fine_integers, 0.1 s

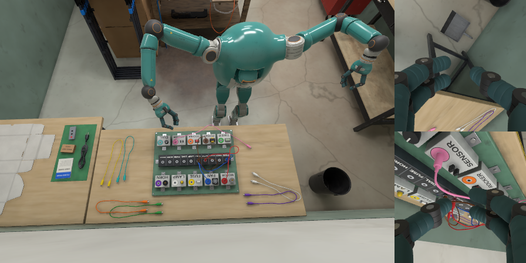R 440 -462 967, 47 45 -76, -80 59 -15, 19, tips 0 -18 145, 12 17 147, -12 18 146. L 277 542 1063, 33 -1 -94, 82 51 28, 21, tips 0 19 146, 12 -18 147, -12 -18 147. Base. Camera 885 -334 1951, -38 1 -93, 4 100 -1
43951,-46150,96717,-11625,21504,2393,1860,0,-1812,14537,1151,1733,14652,-1152,1783,14634,27704,54200,106307,14091,24537,2241,2052,0,1937,14564,1151,-1838,14651,-1152,-1812,14672,0,0,0

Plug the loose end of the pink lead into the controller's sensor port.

47631,-42859,96324,-8730,21386,3421,1901,0,-1839,14546,1152,1734,14639,-1151,1793,14629,27678,54199,106294,14091,24534,2242,2061,0,1934,14570,1152,-1855,14700,-1152,-1802,14732,24,-1,0
